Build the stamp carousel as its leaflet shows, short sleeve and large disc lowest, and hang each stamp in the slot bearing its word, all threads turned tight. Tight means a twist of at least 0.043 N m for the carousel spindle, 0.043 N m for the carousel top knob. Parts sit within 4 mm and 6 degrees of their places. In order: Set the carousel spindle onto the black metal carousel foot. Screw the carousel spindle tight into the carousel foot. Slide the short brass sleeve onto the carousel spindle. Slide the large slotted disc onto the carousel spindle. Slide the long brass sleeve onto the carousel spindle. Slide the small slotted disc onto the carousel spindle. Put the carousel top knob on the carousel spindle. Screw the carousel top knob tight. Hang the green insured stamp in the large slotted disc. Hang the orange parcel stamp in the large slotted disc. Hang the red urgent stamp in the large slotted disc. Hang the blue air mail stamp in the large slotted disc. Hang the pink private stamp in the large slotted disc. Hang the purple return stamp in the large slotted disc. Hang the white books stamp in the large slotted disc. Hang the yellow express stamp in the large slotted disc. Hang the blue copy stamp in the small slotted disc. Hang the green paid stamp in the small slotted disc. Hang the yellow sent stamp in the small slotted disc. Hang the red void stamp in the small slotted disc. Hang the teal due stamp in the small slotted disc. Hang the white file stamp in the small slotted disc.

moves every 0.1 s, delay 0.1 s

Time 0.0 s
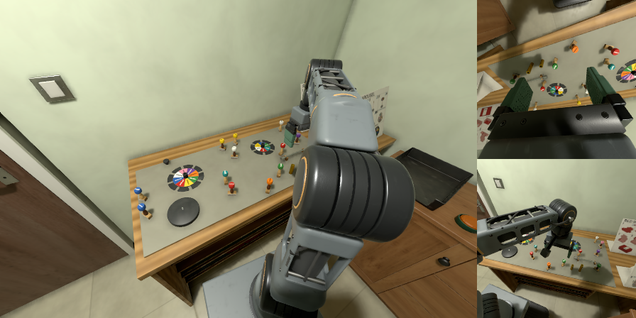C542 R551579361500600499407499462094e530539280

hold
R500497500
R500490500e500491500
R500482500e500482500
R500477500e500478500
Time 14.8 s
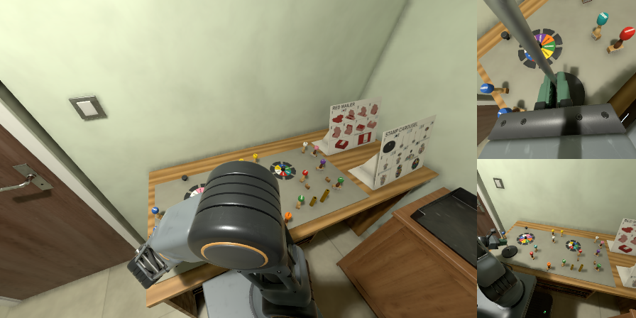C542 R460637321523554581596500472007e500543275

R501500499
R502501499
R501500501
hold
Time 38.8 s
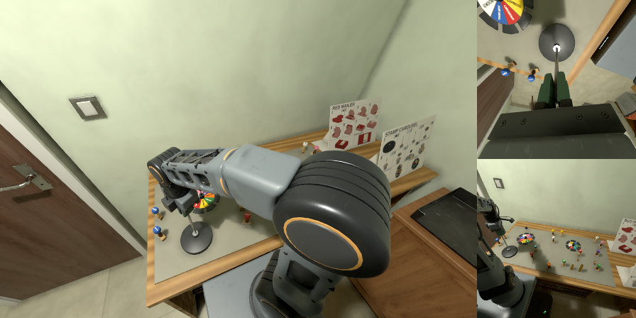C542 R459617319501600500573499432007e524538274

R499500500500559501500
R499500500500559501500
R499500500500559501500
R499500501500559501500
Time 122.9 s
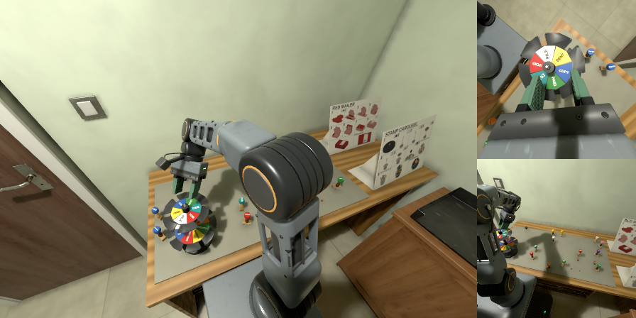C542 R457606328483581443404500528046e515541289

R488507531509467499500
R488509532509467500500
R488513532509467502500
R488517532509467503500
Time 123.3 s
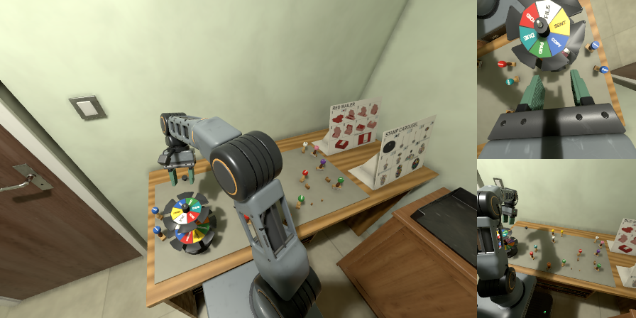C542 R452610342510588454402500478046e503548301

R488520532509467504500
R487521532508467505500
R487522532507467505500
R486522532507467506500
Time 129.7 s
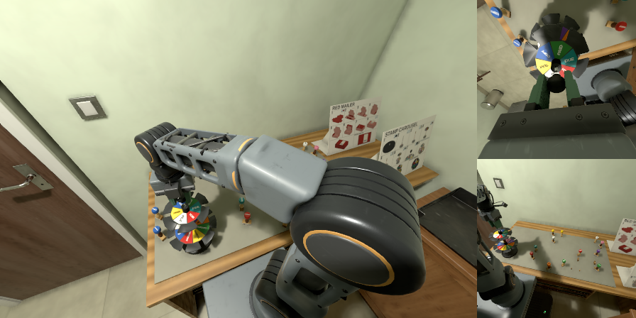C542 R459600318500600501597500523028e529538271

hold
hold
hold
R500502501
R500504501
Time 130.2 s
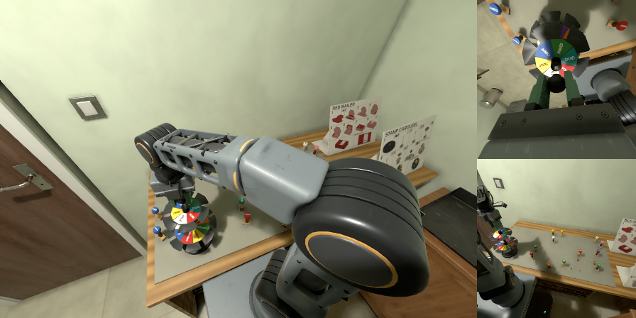C542 R459600318500600500597500523028e529538271

R500505501
R499505502
R499505502499500499500
R500505501
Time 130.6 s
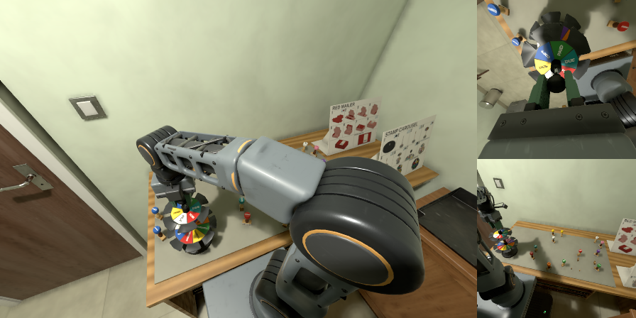C542 R459603319500600500597500523028e528538271

R500505501
R500506501
R500506500
R500505500
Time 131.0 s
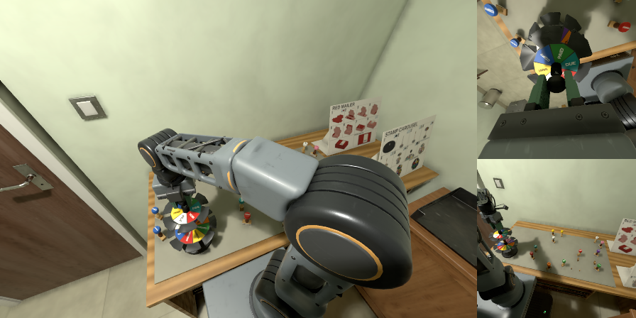C542 R459605319501600499597500523028e527538272

R500505500
R500505500
R500500500
hold
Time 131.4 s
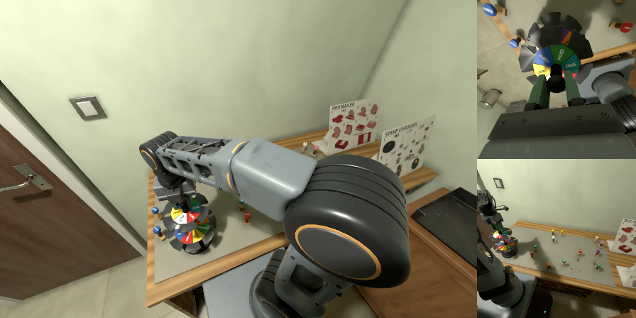C542 R459606319500600499597500523028e527538272

hold
hold
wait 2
R500500501500504500500
R500500501500524500500
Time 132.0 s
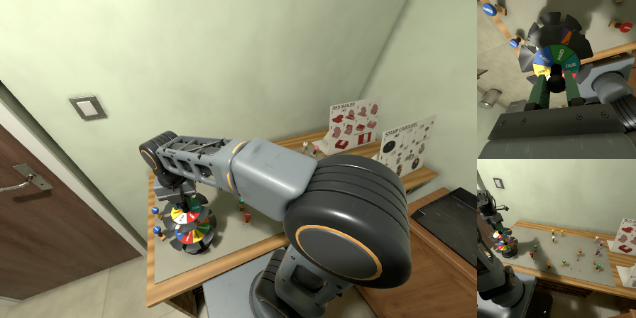C542 R459606319501600499597500523028e527538272

R500500500500546501500
R500500500500556501500
R500500500500557501500
R500500501500557501500
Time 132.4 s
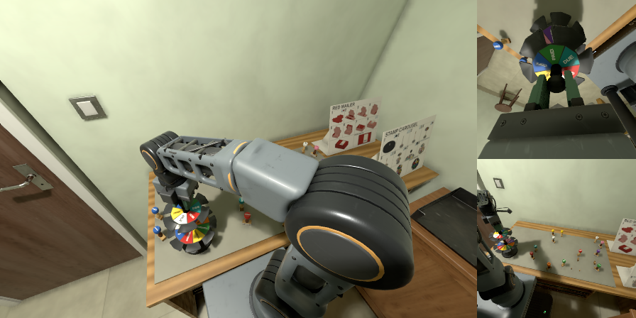C542 R459606319500600499594500465028e527538272

R500500501500558501500
R500500500500558501500
R500500500500558501500
R500500501500558501500
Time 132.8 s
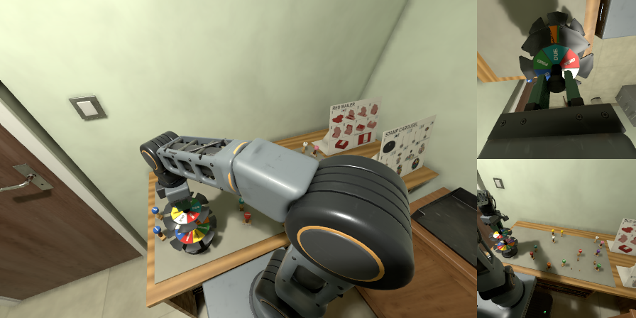C542 R459606319500600500533500406028e528538272

R500500500500558501500
R500500500500558501500
R500500500500558501500
R500500500500558501500
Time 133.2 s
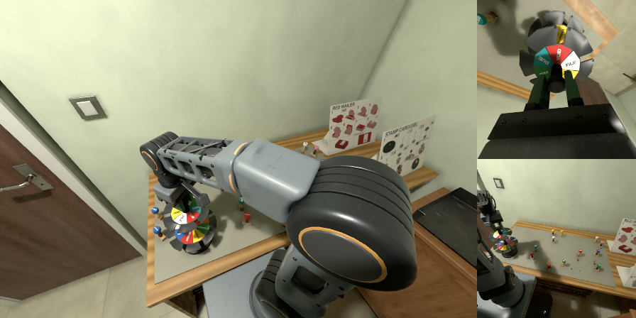C542 R459606319499600501448500415028e528538272

R500500500499558501500
R500500500499558501500
R500500500499558501500
R500500500499557501500
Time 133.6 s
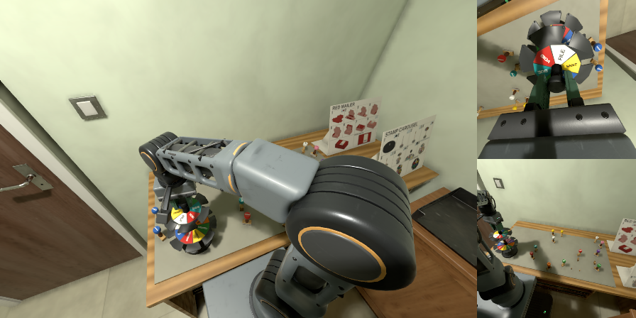C542 R459606319500600501401501487028e527538272

R500500500499558502500
R500500500499558502500
R500500500500558501500
R500500500500558501500
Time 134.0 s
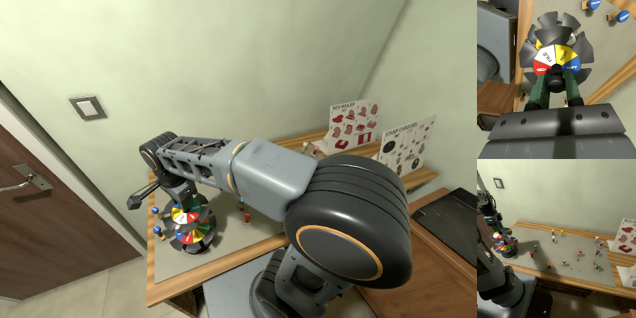C542 R459606319501600500427501568028e527538272

R500500500500558501500
R500500500500558501500
R500500500500554500500
R500499500500534500500
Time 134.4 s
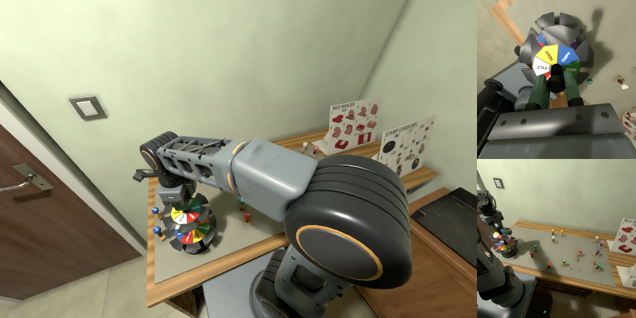C542 R459606319500600499506500600028e527538272

R500498500
hold
hold
R500500500
hold
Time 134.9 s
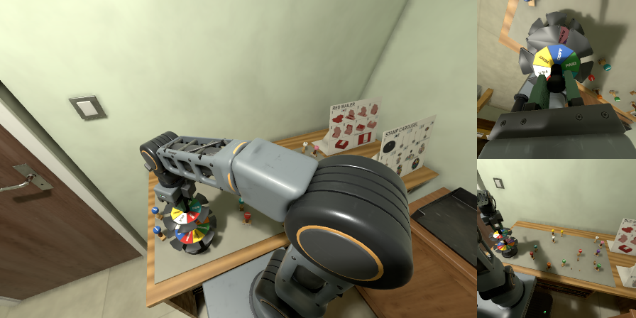C542 R459606319500600500535500593028e527538272

hold
hold
R500500500500500500510
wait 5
R500500500500491500500
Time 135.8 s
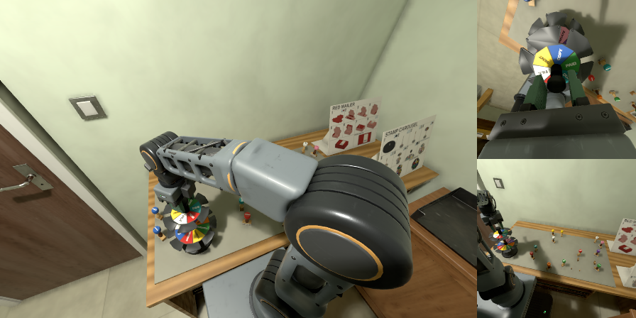C542 R459606319500600500535500594038e527538272

R500500500500469500500
R500500500500450500500
R500500501501443500500
R500500501501441500500
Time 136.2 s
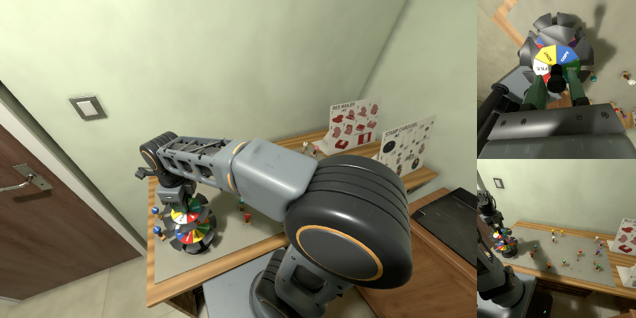C542 R459606319500600500493501600038e527538272

R500500500500441500500
R500500500500442500500
R500500500500442499500
R500500500501441499500
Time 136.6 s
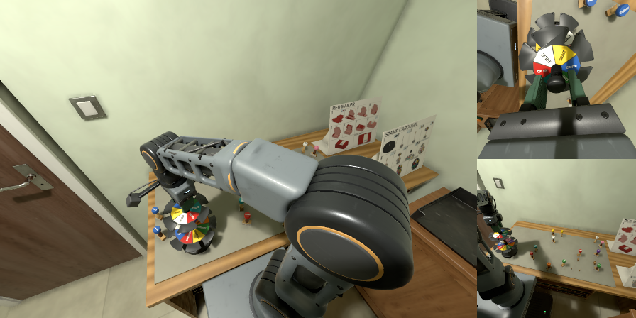C542 R459606319500600500418500557038e527538272

R500500500500441500500
R500500500500442500500
R500500500500442500500
R500500500501442500500
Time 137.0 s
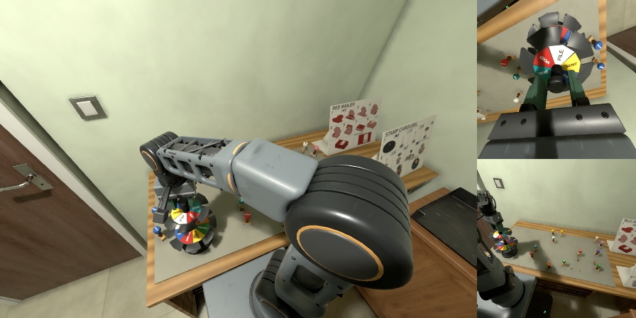C542 R459606319500600500404500472038e527538272

R500500500501442500500
R500500500500441499500
R500500500500441499500
R500500500501442500500
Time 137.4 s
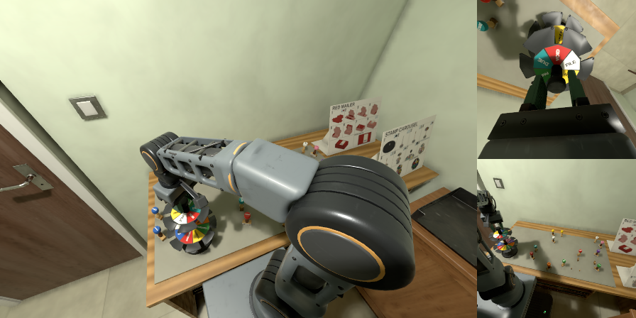C542 R459606319500600500462500407038e527538272

R500500500501441500500
R500500500500441499500
R500500500500442499500
R500499500500442500500
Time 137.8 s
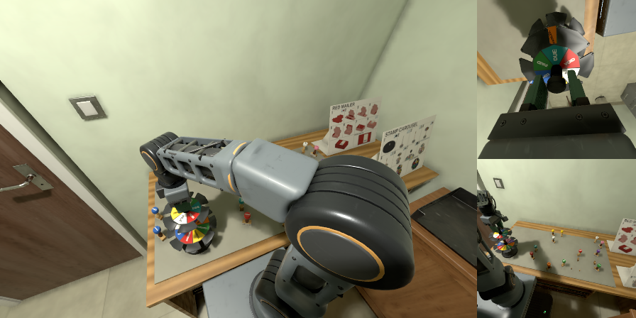C542 R459607319500600500549500413038e527538272

R500499500500441500500
R500500500501442500500
R500501500501442500500
R501500500500441500500
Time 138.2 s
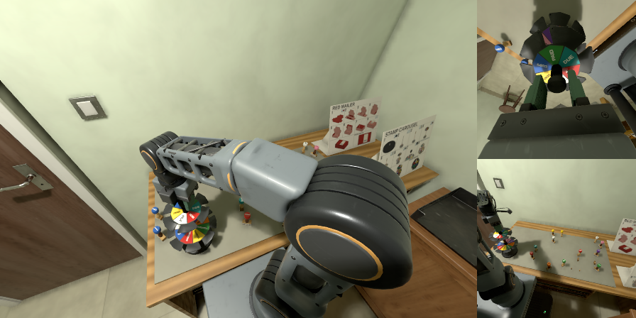C542 R459606319500600500598500483038e527538272

R500500501500441500500
R500500501501451500500
R500500500501474500500
R500500499500492500500
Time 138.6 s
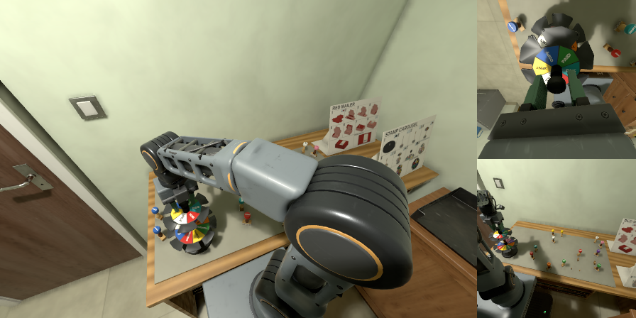C542 R459607319500600500579500562038e527538272

R500500500
hold
R500499500500501500487
hold
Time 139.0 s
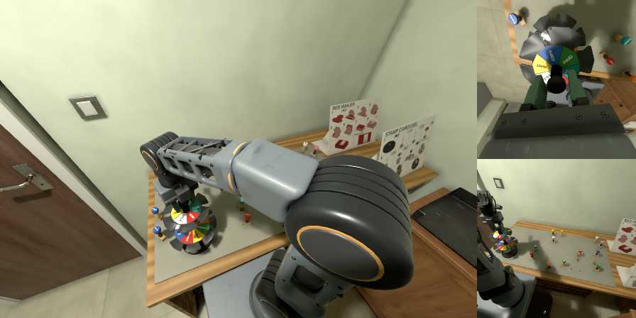C542 R459606319500600500574500567038e527538272

R500500500
hold
hold
hold
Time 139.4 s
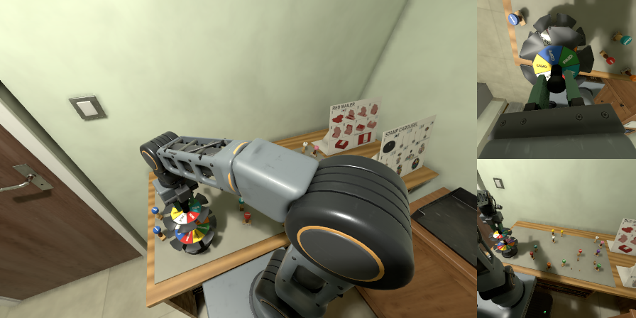C542 R459606319500600500574500567029e527538272

R500500500500509500500
R500500500500532500500
R500500500499551500500
R500500500499557500500
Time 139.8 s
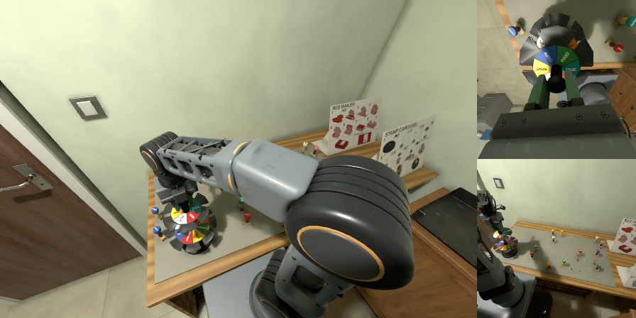C542 R459606319500600500592500539029e527538272

R500500500500558500500
R500500500500558500500
R500500500500559501500
R500500500500559501500
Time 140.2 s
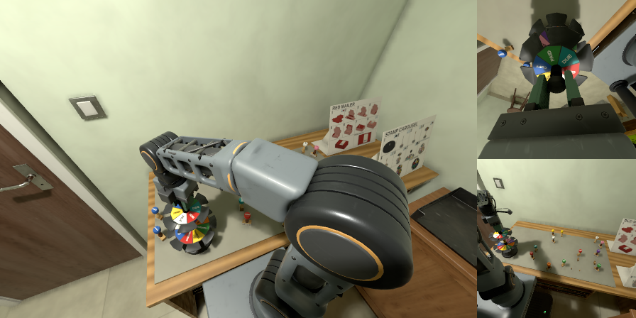C542 R459606319500600500588500453029e527538272

R500500500500558501500
R500500500500559501500
R500500500500559500500
R500500500499558500500
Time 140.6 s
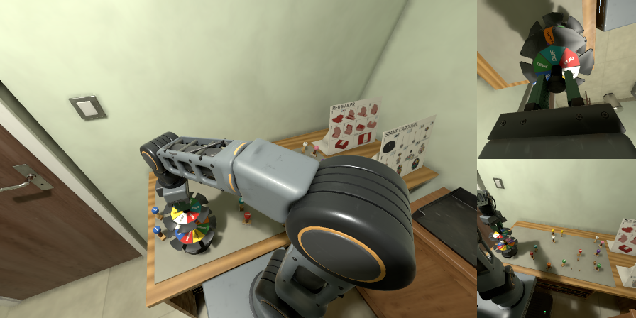C542 R459606319500600500518500402029e528538272

R500500500499558501500
R500500500500558501500
R500500500500559500500
R500500500499559500500
